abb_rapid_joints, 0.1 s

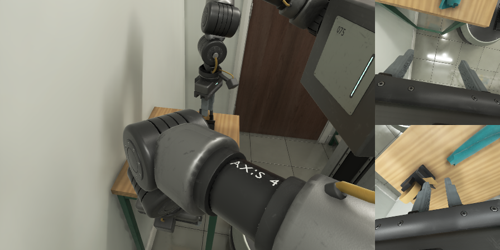R joints 112 11 -114 114 -63 12 40, 452 -87 160, 0 0 -100, 48 88 0, 29. L joints 102 45 -110 99 -66 18 47, 529 285 137, -4 -27 -96, -99 15 0, 90. Torso joints 704. Base. Camera 489 521 589, 4 -77 -63, -100 -5 0
T_ROB_R: MoveAbsJ [112.2,10.7,-114.5,113.6,-63.3,12.3,39.5], vmax, fine, tool0;
T_ROB_R: g_MoveTo 28.8;
T_ROB_L: MoveAbsJ [102.3,44.8,-110.4,98.6,-65.6,17.8,46.6], vmax, fine, tool0;
T_ROB_L: g_MoveTo 90.2;
Set_torso [704.0];
Set_base [0.0,0.0,0.0];

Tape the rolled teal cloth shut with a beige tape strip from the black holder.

T_ROB_R: MoveAbsJ [112.7,11.9,-115.8,114.2,-62.3,12.0,21.9], vmax, fine, tool0;
T_ROB_L: MoveAbsJ [102.2,44.8,-110.4,98.5,-65.6,17.8,46.6], vmax, fine, tool0;
